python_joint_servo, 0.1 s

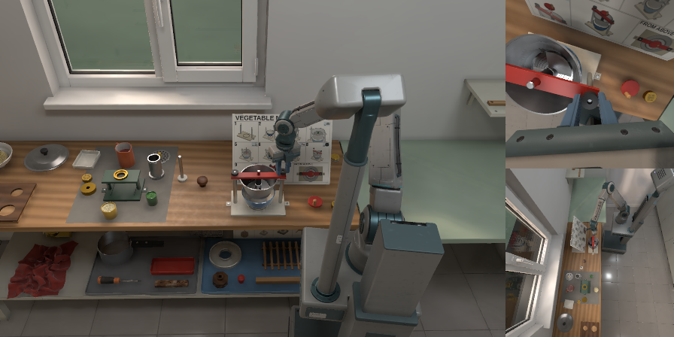R joints 1 37 56 112 -39 52 -134, 404 304 186, 0 0 -100, 48 -88 0, 27. Torso joints 498. Base. Camera -811 312 1272, 74 7 -67, 10 -99 1
arm.servo_j([0.020, 0.640, 0.977, 1.957, -0.678, 0.914, -2.333])
arm.gripper.move(0.027)
torso.move(0.498)
base.move(0.000, 0.000, 0.000)

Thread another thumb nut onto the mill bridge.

arm.servo_j([-0.067, 0.582, 0.849, 1.954, -0.574, 0.867, -1.887])
arm.gripper.move(0.000)
base.move(0.000, 0.000, 0.001)
